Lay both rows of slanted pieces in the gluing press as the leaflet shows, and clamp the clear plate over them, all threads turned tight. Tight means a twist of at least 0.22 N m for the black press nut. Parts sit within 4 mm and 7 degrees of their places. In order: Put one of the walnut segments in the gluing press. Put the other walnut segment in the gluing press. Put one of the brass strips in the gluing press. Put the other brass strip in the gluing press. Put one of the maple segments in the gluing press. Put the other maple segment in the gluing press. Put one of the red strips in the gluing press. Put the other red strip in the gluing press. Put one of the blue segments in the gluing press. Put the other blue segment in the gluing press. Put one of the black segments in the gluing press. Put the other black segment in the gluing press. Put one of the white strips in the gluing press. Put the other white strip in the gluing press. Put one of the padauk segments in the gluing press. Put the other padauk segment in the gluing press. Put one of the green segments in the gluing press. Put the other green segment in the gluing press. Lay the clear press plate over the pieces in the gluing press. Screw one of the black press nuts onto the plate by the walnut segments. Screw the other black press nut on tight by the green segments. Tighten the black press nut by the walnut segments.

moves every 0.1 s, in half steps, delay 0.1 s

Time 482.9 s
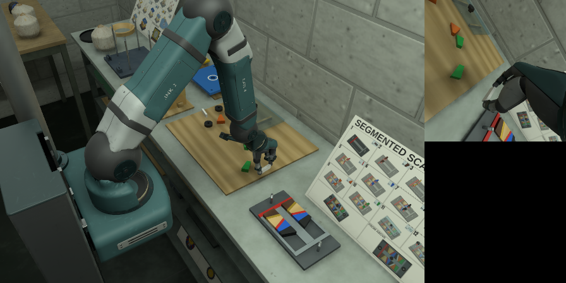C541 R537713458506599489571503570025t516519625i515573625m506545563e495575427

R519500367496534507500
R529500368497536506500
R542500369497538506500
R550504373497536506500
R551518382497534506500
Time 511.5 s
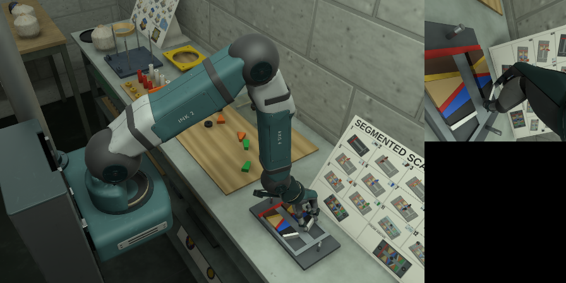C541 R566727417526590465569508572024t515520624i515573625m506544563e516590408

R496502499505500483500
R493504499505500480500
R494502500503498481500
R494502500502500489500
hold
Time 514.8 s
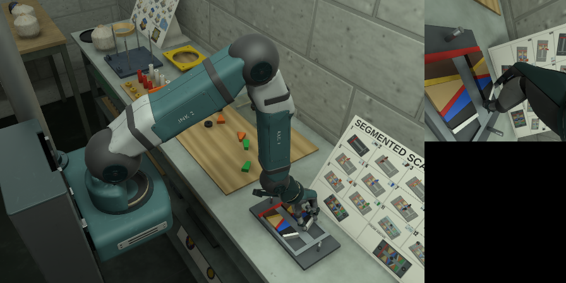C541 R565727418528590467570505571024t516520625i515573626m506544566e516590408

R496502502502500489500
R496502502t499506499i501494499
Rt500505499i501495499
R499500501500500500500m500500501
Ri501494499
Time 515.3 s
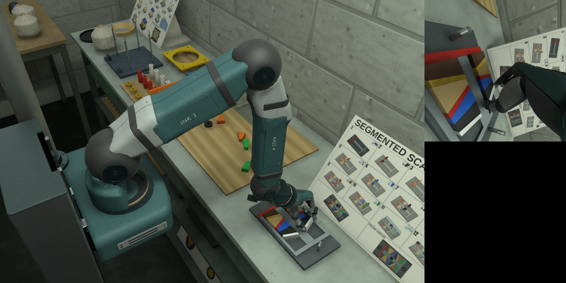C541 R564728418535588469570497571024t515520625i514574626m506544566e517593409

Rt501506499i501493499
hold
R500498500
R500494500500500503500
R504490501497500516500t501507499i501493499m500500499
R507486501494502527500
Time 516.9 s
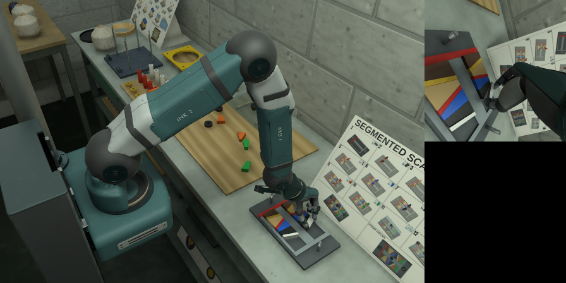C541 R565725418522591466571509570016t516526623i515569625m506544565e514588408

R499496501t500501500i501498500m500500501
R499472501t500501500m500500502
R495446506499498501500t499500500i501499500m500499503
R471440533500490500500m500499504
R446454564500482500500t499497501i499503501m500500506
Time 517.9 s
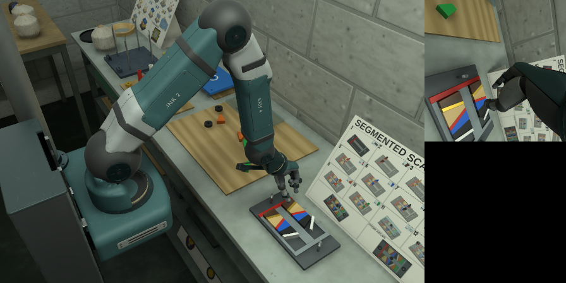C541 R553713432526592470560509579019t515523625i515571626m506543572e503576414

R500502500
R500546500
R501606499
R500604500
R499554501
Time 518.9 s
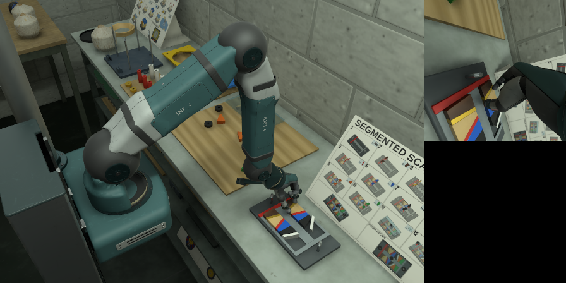C541 R555726433530591472561504579016t515523625i515565623m507543574e512588418

Ri501509504
R495538488493500510500i501510504
Ri501512504
R498540487i501514504
R499540486i501515504
R501540484i502516504
R503542484493502510500i502517503
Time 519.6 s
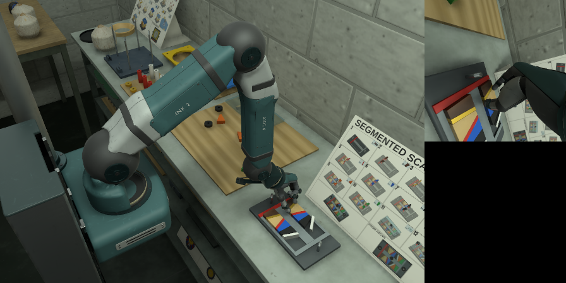C541 R554725433530591472561504579017t515523625i515566625m507543574e511588418

Ri502518503
R505542483i502519502
R506544481i503520502
R508544483i503521502
R506544484i503522503
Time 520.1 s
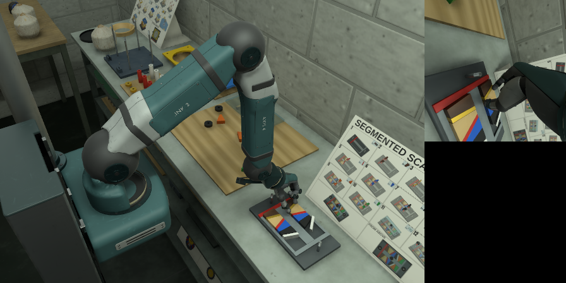C541 R555725433530591472562504578017t515523625i515566625m507543575e512588417

R502542489i503521502
R498530493495500509500i505516501
R501524493t501500500i504508500
Rt502500500i504506500
R504526493t501504499i502511499m500500499
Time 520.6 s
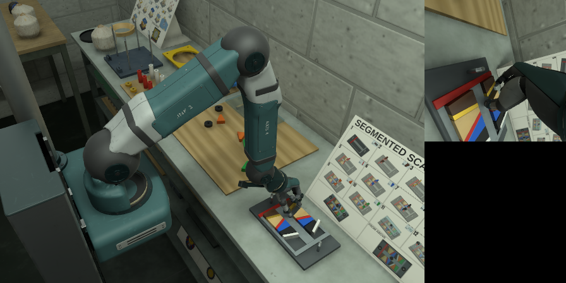C541 R556728431528591471563506578024t514523625i514581627m507543575e513590417

R504528493t502508498i502504499m500500497
R502528491i502495499
R504528493497500506500m500500497
Rm500500497
Rt503511499m500500497
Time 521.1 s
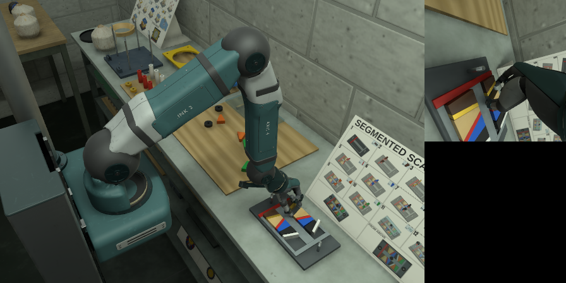C541 R556729431528591470563506578021t512526623i514580625m507543572e513591417

Rt503516499m500500497
Rm500500497
R503522494t503510499m500500499
R504516498t503497500i502497500m500500503
R503510503t502486500i501498500m500500506
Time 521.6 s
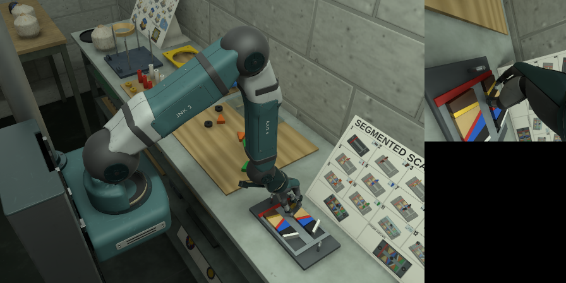C541 R556728430527592470563507577018t513530624i514582625m507544567e513590416

R502504504499498501500t502484500m500500506
R499500501t502484500i501500501
Rt501491500
R500496500t500498500i502501501
R500494500t500501500
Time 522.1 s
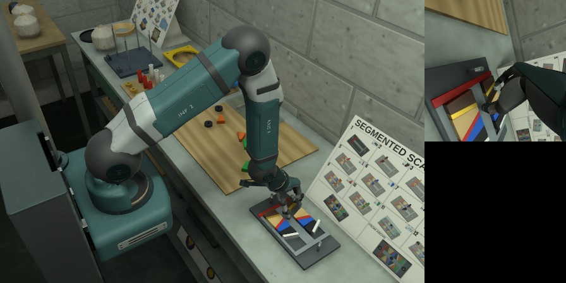C541 R556728431526592470562508578034t515512624i514580625m507543574e513589416

R500488500
R500480500
R500472500i499500500
R500466500
R500466500
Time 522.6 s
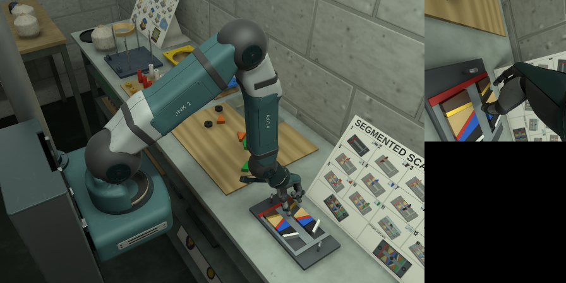C541 R556723431526592470562508578034t515513624i516581626m507543574e510585416

R501470499
R501482499
hold
R500500500
hold
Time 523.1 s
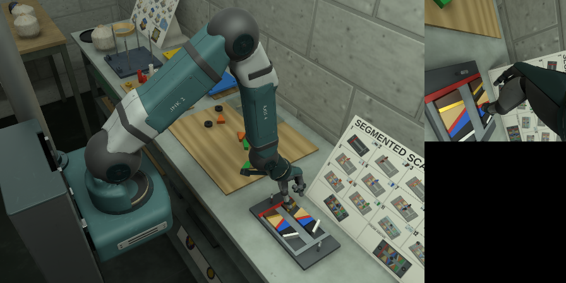C541 R556717431526592470562508578034t515513624i515581626m507543574e506580414

hold
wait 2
R509500484506518511500
R518498465511536521500
R524494455517550529500
R524494455520562534500
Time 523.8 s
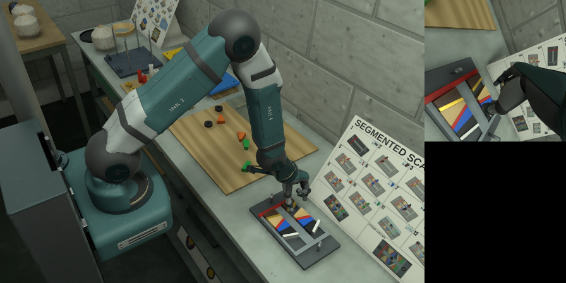C541 R558717426511595472574511567034t515513624i515581626m507543574e507579411

R526494456522570536500
R529494456520572534500
R530498454516568533500
R529506456513562528500
R522520466508548521500
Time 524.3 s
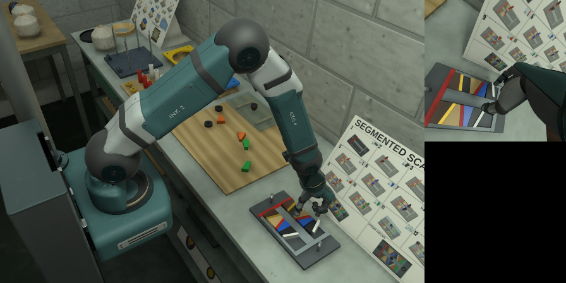C541 R563716416469595497594531514034t515513624i515581626m507543574e510580403

R516528476505530512500
R508520488503516505500
R503508494
R500502497500500500500
R499500499
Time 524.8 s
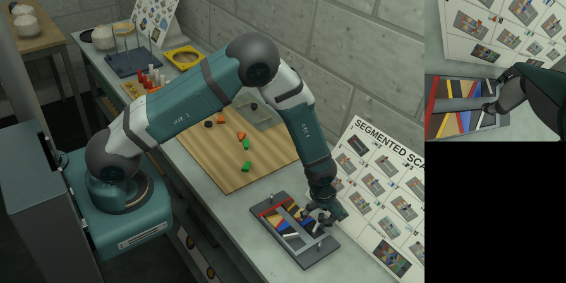C541 R566720412461592507592539496034t515513624i515581626m507543574e514585400

hold
hold
hold
R499510499
R497520500
R499522501
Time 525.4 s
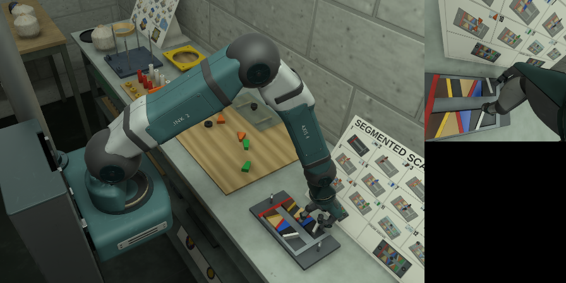C541 R565722412461592507592539496034t515513624i515581626m507543574e515586400

R500518500
R496510502
R492502503
R489500503500498500500
R489500503
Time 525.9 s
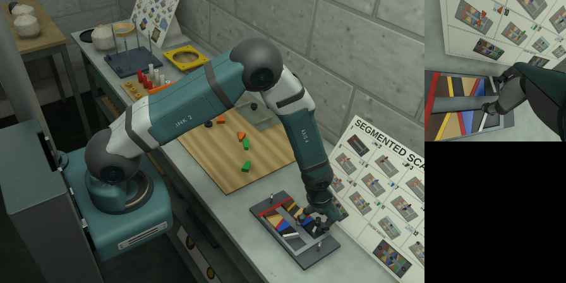C541 R564725413461592507592539496034t515513624i515581626m507543574e516588400

R489500503500498500500
R490500505
R490500505
R489500503500498500500
R489500503
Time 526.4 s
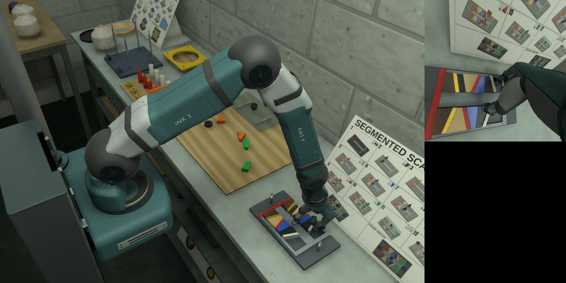C541 R561725414461592506592539498034t515513624i515581626m507543574e515587401

R492500503
R495502503
R495502503
R493502502i500499499
hold
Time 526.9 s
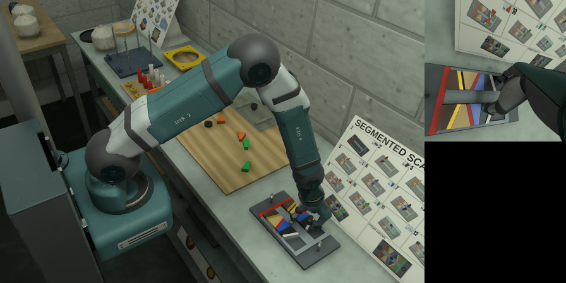C541 R559725414461592506592539498034t515513624i515581626m507543574e515587401

hold
hold
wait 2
R499500501500498500500
R497500503
R497500503
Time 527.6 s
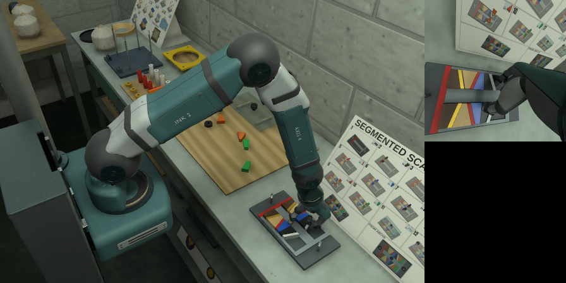C541 R559725414461592506592539499034t515513624i515580625m507543574e515587402

hold
Ri500500501
R503498497
R504496496
R503498497500502500500
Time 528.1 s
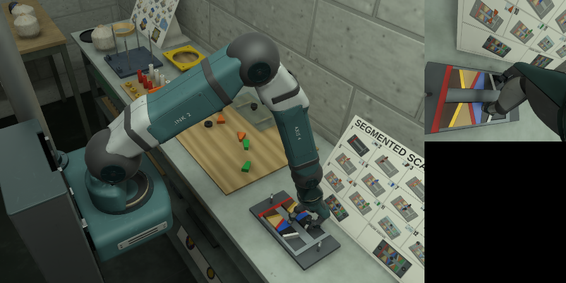C541 R559725415461592506592539499034t515513624i515581626m507543574e515586402

R501500499
hold
hold
R500488500t500501500i501498500
R501474501i500499500
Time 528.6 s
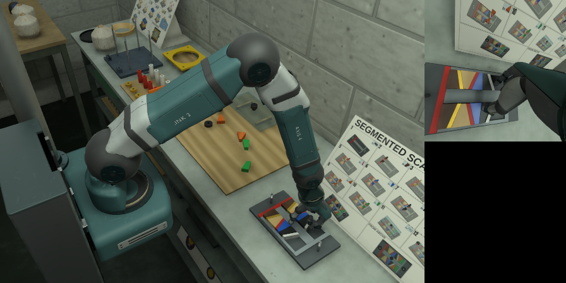C541 R559725414461592506592539498034t515513624i515580626m507543574e515586401

R496458507500496500500
R488448519499492499500
R465462554498480496500
R443480591498466493500
R431494613500454492500
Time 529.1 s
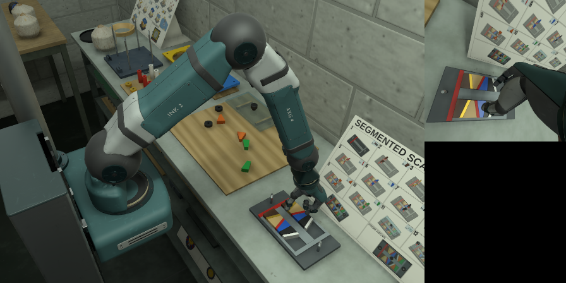C541 R554715422463593502593537509033t515514624i515579626m507543574e508578404

R430498620498450490500
R429500624499448489500
R429500627501446487500
R429500630501444484500
R431500631502444483500
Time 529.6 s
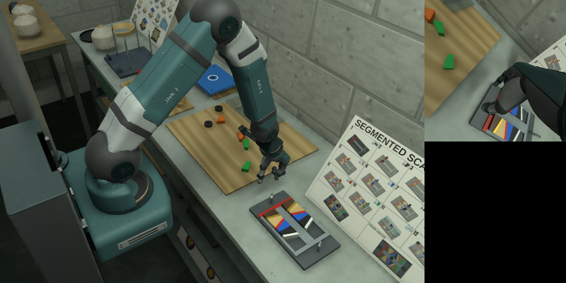C541 R537714453477596485581527551033t515514624i515579626m507543574e498575421

R434500631503444484500
R435500633505446483500
R438502632505448483500
R440502634505448483500
R441502632506452481500
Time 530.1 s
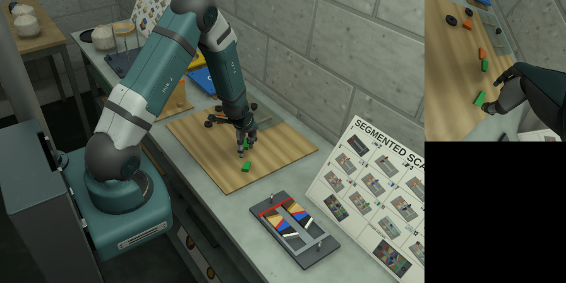C541 R522714487502598482549515586033t515514624i515579626m507543574e487578439

R444500632508454483500
R449500632508458483500
R452502632508462483500
R456502633508464485500
R459504633508468485500
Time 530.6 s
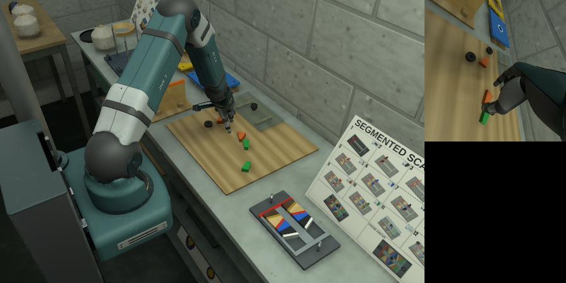C541 R510714522523597492513505599033t515514624i515579626m507543574e477586453

R464516624506472487500
R469530609507478490500
R480546573507486493500
R488554538505492494500
R495536514
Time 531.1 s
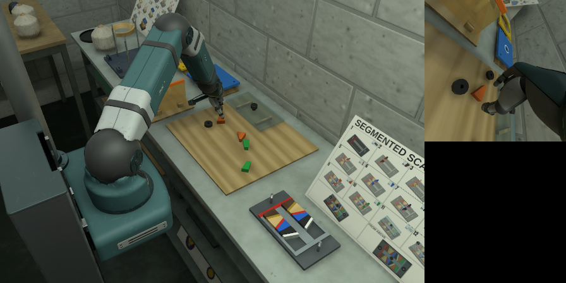C541 R504722548533594501493501600033t515514624i515579626m507543574e472602464

R497514506501498499500
hold
hold
hold
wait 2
R501508499501500499500
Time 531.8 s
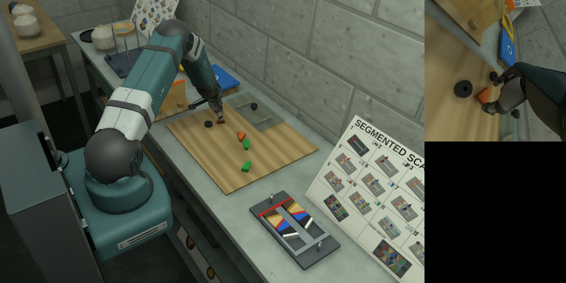C541 R503725550534594503492500600033t515514624i515579626m507543574e472607466

R501516499501498499500
R501520499
R500518500
R500512500
hold
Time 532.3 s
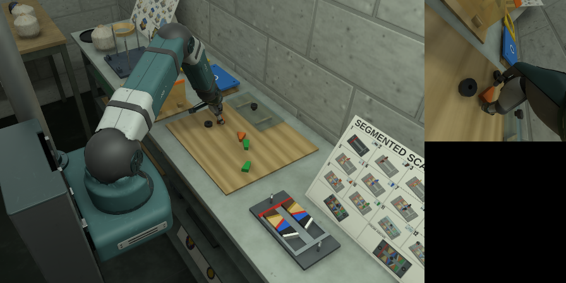C541 R503729549535594503491500600033t515514624i515579626m507543574e473610467

hold
hold
Rt499505500i500494500
hold
Rt500505500i500494500
Rt500504500i500496500
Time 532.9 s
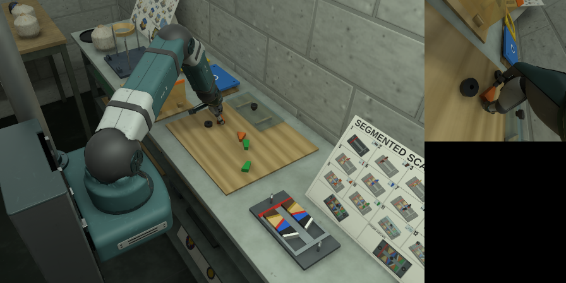C541 R503729549535594503491500600026t515517624i515575626m507543574e473610467

Rt500504500
Rt500501500i500496499
Rt501505499i501492498m500500498
Rt501507499i501490498m500500497
Ri501492499m500500497
Rt501509499i501492499m500500497
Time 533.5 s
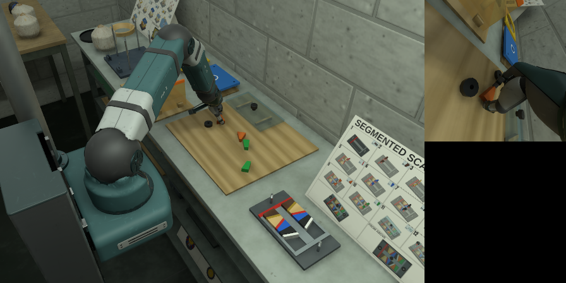C541 R503729549535594503491500600024t515518625i515571625m507543572e473610467

Rm500500497
Rm500500497
hold
Rm500500497
R501482499500500500500
R501454499
R503432479500502500500m500500497
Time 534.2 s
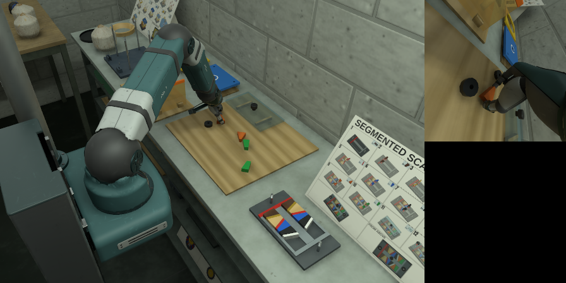C541 R503728549535594503491500600024t515519625i515571625m507544566e473609467

R508424443499506501500
R516440410499508501500
R522468383496512502500t500509498m500501499
R527492371496514502500
R531500367496516502500
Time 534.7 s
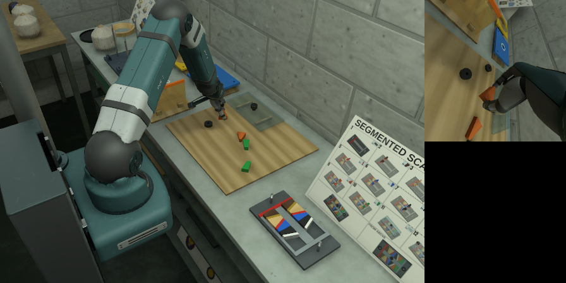C541 R506713532535594501497501600024t515519625i515571626m507544563e473589457

R534500366495518503500
R536500366495520503500
R541500365496522502500
R543500364496526502500
R545502366496528504500
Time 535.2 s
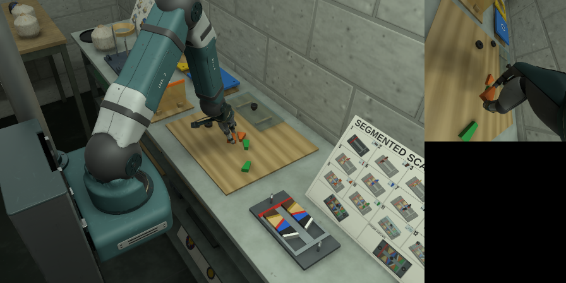C541 R514713496532594492514503599024t515519624i515571626m507545563e480578445

R548502368495530503500
R552500367495530503500
R555500367496534502500
R556500368497536503500
R559502368497536503500
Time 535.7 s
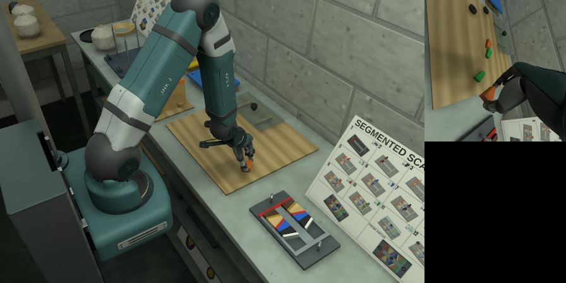C541 R525713462526595482540507591024t515519624i515571626m507545563e490574431

R562502368496538504500
R565500367497538503500
R565500367497538503500
R566500369497538503500
R567510374499536501500
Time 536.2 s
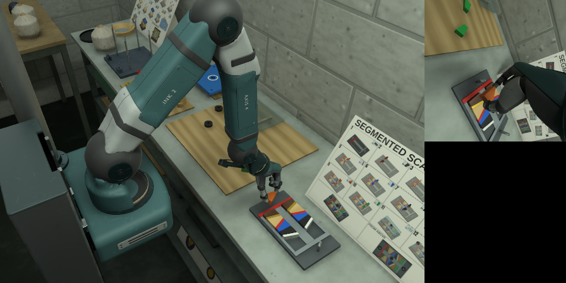C541 R540713429514595473569510572024t515519624i515571626m507545563e499572413

R564526383499534501500
R547544411499524501500
R526558450497512500500
R509552478499504499500
R502526491
